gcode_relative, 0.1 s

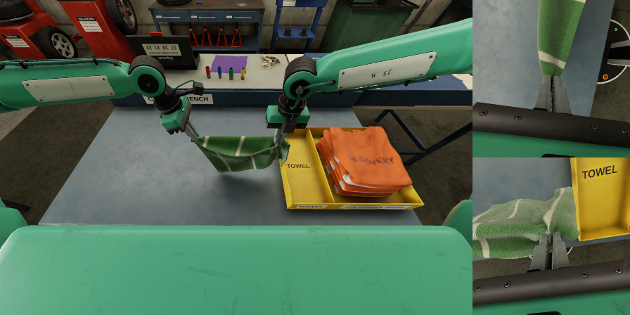R 473 -143 1091, -1 1 -100, 0 -100 -1, 7. L 478 139 1101, -1 -30 -95, -100 4 0, 3. Base. Head 0 56. Camera 127 1 1496, 56 0 -83, 0 -100 0

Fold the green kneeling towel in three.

T1 G91 G1 X-0.3 Y-2.9 Z-0.1 A0.0 B0.0 C0.0 S6.3
T2 G91 G1 X0.0 Y0.0 Z0.0 A0.0 B0.0 C0.0 S0.0
